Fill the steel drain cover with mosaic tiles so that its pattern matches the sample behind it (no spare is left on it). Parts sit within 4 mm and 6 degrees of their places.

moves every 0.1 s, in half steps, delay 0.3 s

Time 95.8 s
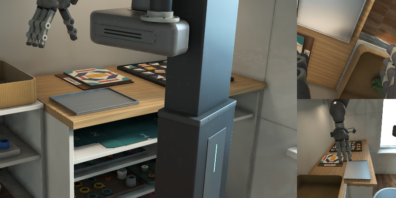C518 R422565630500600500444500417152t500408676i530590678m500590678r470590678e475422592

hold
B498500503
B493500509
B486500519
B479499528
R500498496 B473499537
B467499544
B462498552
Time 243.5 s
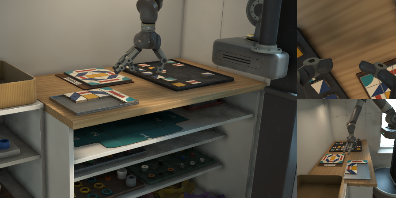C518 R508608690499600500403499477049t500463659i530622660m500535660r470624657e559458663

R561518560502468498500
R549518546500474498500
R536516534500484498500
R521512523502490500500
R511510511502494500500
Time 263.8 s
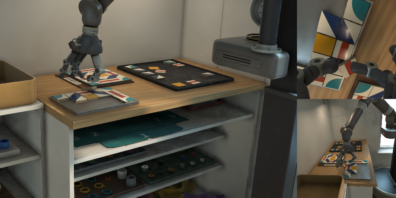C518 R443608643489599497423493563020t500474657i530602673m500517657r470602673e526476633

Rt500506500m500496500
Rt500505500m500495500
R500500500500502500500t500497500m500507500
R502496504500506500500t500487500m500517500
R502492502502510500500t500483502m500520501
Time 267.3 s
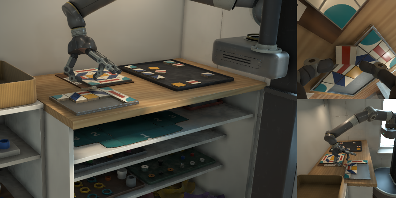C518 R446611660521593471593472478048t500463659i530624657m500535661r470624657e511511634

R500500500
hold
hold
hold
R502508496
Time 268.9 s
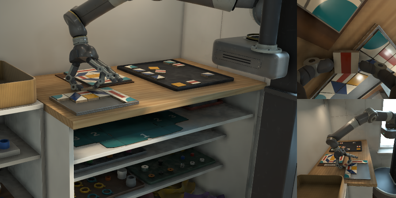C518 R448619658522593471593471477048t500463659i530624657m500535661r470624657e510514632

Rt500504499m500496499
Rm500495499
hold
Rt500499500m500498499
Rt500501500i500496503m500494498r500497503
Rt500504499i500493506m500490496r500493506
Rt500506498i500492506m500490496r500493506
Rt500506497i500492506r500492506
Ri500492506m500491497r500492506
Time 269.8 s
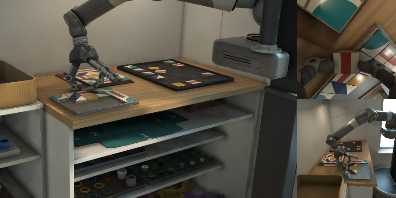C518 R448619658522593471593471476042t500465658i530621660m500530659r470622660e510514632

Ri500492505r500492506
Ri500492505r500492505
R500498500i500492505r500492505
Ri500492505
Ri500492505r500494503
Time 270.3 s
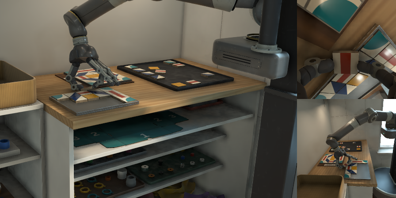C518 R448619658522593471593471476042t500465658i530608669m500530659r470610669e510514632

R500498500i500492504r500495503
R500496500
R500494500r500496502
R502494500i500498501r500498501
R502492500
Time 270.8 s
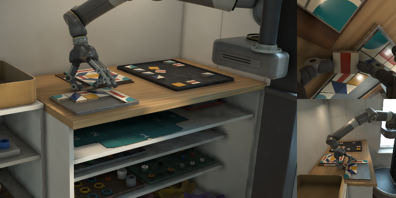C518 R448619658522593471593471476042t500465658i530597675m500530659r470601674e510514632

R500486500r500499500
R500480500
R500476500
R500476500r500497501
R498480496500498500500
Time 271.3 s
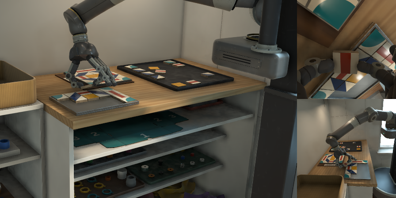C518 R448616658522593471593471476042t500465658i530595676m500530659r470598675e511511632

R497482490502494500500
R492482481504486500500
R489484473506480503500
R484490462505474505500
R483492454507468505500
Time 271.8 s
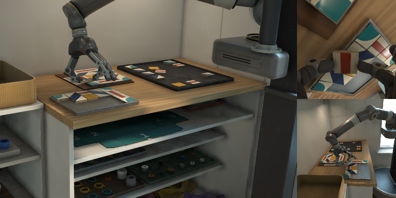C518 R447610656523594473594471481042t500465658i530595676m500530659r470595676e511508629

R482494450509466505500
R482496450509466507500
R482500452507466507500
R483504454507466507500
R483508454507466509500
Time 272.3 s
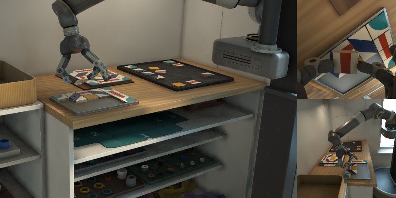C518 R442608644524596487597477508042t500465658i530595676m500530659r470595676e511506618

R484508452505466509500
R484512450505466509500
R482514452505468511500
R483514456505470511500
R486514462503472508500
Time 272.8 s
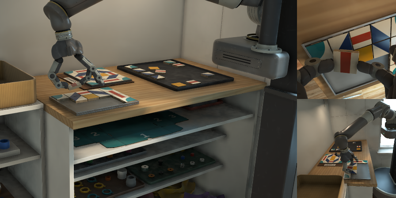C518 R437611631519598500591483538041t500465658i530595676m500530659r470595676e512504607

R490514469503478506500
R493514477501484506500
R496510483502490504500
R497508492502494502500t500507497m500492498
R498506496500496502500
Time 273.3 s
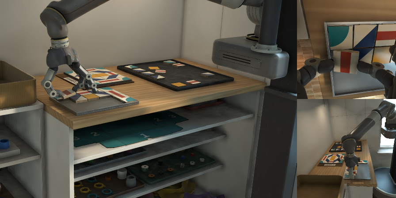C518 R434615621511599507580487558041t500465658i530595676m500530659r470595676e514504600

hold
R500500500t500509497m500489497
hold
hold
hold
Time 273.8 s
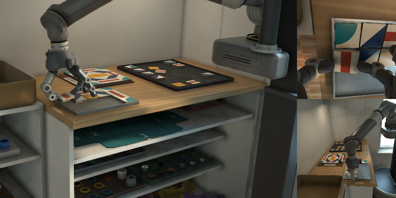C518 R433616619509599507578488561041t500465658i530595676m500530660r470595676e514504599

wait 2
R504500498
R508500497500500498500
R506504497
R502508500
R502510500
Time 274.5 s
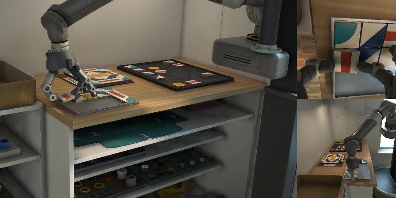C518 R434617619510599507578488561041t500466658i530595676m500530660r470595676e514504598

R502508500
R500504500
R498500498
hold
R498500500
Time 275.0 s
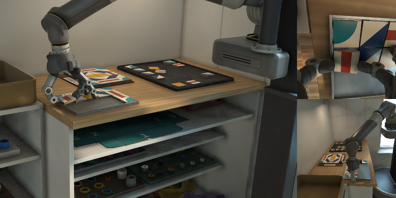C518 R434619619510599507578487561041t500466658i530595676m500530660r470595676e514505598

R498500504
R497500506
hold
hold
hold
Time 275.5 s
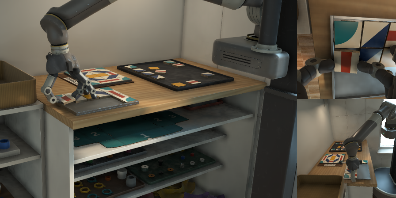C518 R434619619510599508578487561041t500466658i530596676m500530660r470595676e513505598

Rt500504498m500494498
Rt500499500i500499500m500499500
Rt500498500i500500501m500501500
Rt500497500i500501500m500503500
Rt500496500i500499500m500505500
Ri500501499m500504500
Ri500499500
R500496500
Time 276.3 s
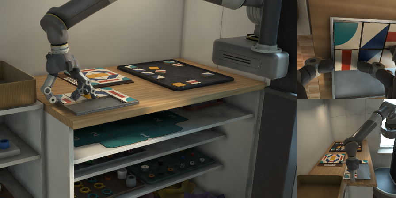C518 R433619620510599508578487561044t500464658i530596676m500531661r470595676e513506599

R500490500
R500486500i500503498r500504498
R504482504t500501500i500515492r500515492
R509476513i500520488r500517491
R515472530498500500500i500519488r500516490
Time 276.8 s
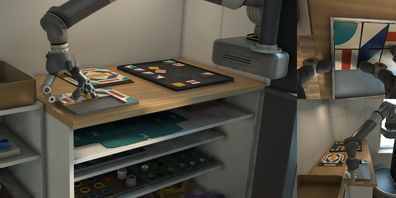C518 R433617619510599507578488561050t500461658i530596676m500535661r470595676e514504599

R522472549498500502500t500501500i500514489r500515489
R532476570i500510492r500512490
R544478588498498502500
R549480600498498502500r500504496
R550482605
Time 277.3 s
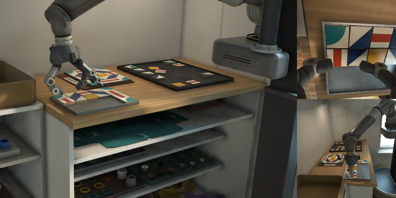C518 R437611628509599506578489561050t500462658i530620661m500535661r470618662e516495602

R550486603498500502500r500502499
R550492603r500501500
R550496605500500502500
R548498604500498502500
R548498602498498502500
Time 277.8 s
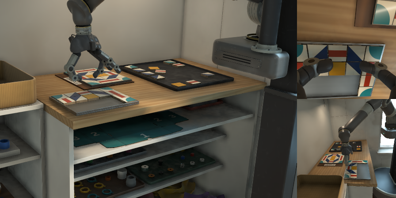C518 R449606652507600505578492562049t500463658i530624657m500535661r470625657e520484613

R548498602498500502500
R548498602500500502500
R550500603500500502500
R550500603498500502500
R550500605498500502500
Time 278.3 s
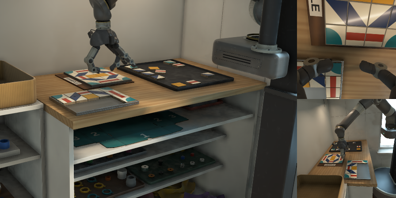C518 R464606684504600503577495563049t500463658i530624657m500535661r470625657e524479633

R548504604500498502500
R548510602500498504500
R548512602
R550514603498500502500
R547516598498500502500
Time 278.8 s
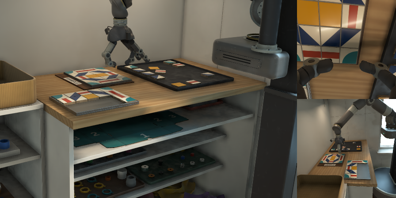C518 R478606713502600501577497564049t500463658i530624657m500535661r470625657e529481652

R544520592500500504500
R537518577
R529518560500500502500
R521516543
R513514528
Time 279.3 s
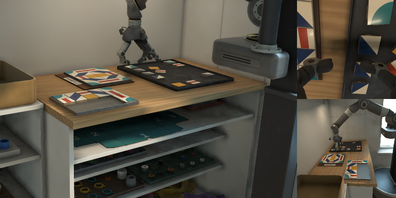C518 R490611737500600499576500564049t500463658i530624657m500535661r470625657e533487667

R509510513
R501506506
hold
R500502500
hold
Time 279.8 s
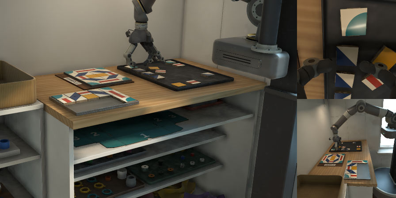C518 R496615748499600499576501564049t500463658i530624657m500535661r470625657e536493675

hold
hold
R500506500
R500516500
R500520500
R500518500
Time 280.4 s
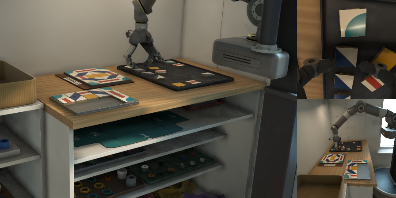C518 R496615748499600499576501564049t500463658i530624657m500535661r470625657e535493675

R498512500
R500510500
R504506502
R507504505
R507504507
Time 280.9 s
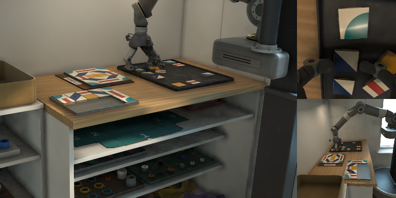C518 R495620748499600499576501564049t500463658i530624657m500535661r470625657e535496676

R507504505
R506502503
hold
Rt500501501
hold
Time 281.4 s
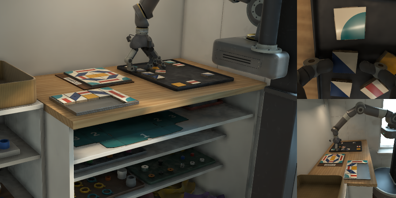C518 R497621749499600499576501564049t500463658i530624657m500535661r470625657e536497677

Rt500504500m500495499
Rt500505499
hold
Rm500495500
R500502500500500500500t500499500m500497499
Rt500501500i500496504m500495498r500497502
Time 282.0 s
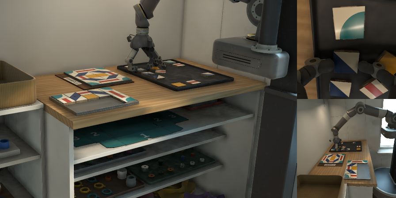C518 R497621749499600499576501564042t500466658i530624657m500532660r470625657e536496677

Ri500493506r500495504
Rt500504499m500493499r500495504
Rm500494499r500492506
Ri500496503r500492506
R500502500i500495503m500493498r500493505
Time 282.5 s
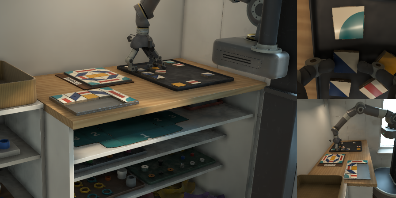C518 R497621750499600499576501564041t500465658i530618662m500530660r470620661e536496677

Rt500505498i500494504m500492498r500493505
R498500500i500493505r500492505
Rt500506498i500492505m500491497r500492505
R498500498t500507497i500492505m500489496r500492505
Ri500492505r500492505
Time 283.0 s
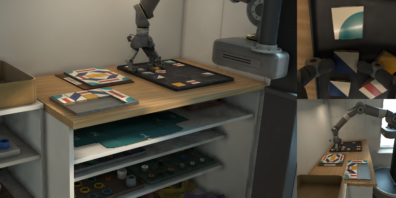C518 R497620750500600500576501564041t500465658i530613666m500530660r470613666e535496677

R498500498t500508497i500492505m500488495r500492505
R498496498i500492505r500492505
R498494498i500492505r500492505
R500488500i500492504r500492505
R500482500
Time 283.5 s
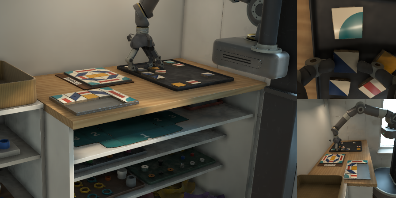C518 R497620750500600500576500564041t500465658i530606670m500530660r470606670e535496677

R500478500i500495502r500496502
R500476500i500495502
R499474494500496500500
R496472483500492500500r500499500
R492472465500488500500
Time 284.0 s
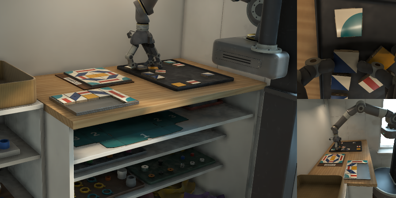C518 R497615749499600499576501564041t500465658i530597675m500530660r470598675e536493676

R488476446500482498500r500498501
R482478427502472498500
R478480413502466496500
R479482407502466496500
R479486407502466498500
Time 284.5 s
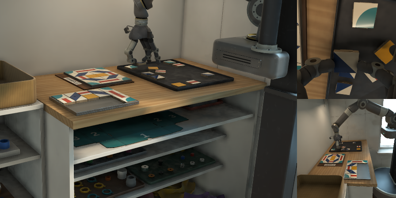C518 R494608738500600500565500576041t500465658i530595676m500530660r470596676e536483668

R481492407502466498500
R479496407502464496500
R479498407502464496500
R479500407502466498500
R481502407502466500500
